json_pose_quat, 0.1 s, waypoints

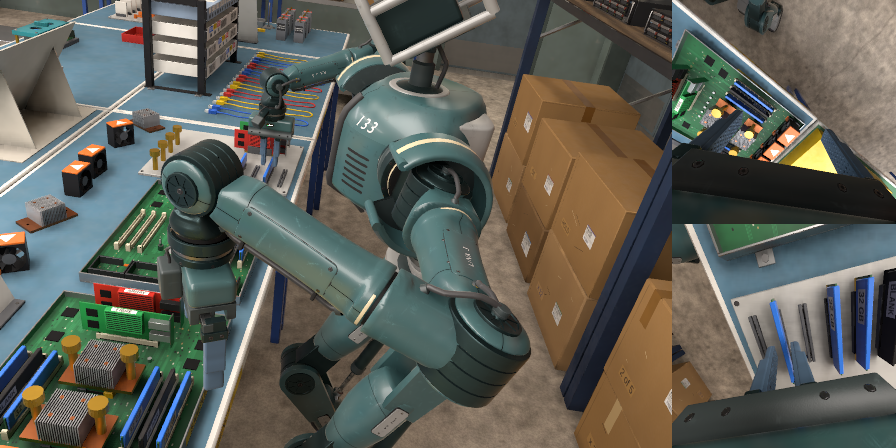R 248 -464 49, 0 1 -100, 98 -21 0, 20. L 351 408 219, 0 0 -100, -26 97 0, 110. Base. Camera 312 913 679, -16 -85 -50, -99 12 12
{"right": {"position": [0.248, -0.464, 0.049], "rotation": [0.004, -0.778, -0.628, -0.001], "gripper": 0.020}, "left": {"position": [0.351, 0.408, 0.219], "rotation": [0.001, 0.130, -0.991, 0.001], "gripper": 0.110}, "base": [0.000, 0.000, 0.000]}

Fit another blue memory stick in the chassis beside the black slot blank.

{"right": {"position": [0.248, -0.464, 0.033], "rotation": [0.006, -0.779, -0.627, -0.003]}, "left": {"rotation": [-0.003, 0.130, -0.991, 0.001]}, "base": [-0.001, 0.000, 0.000]}
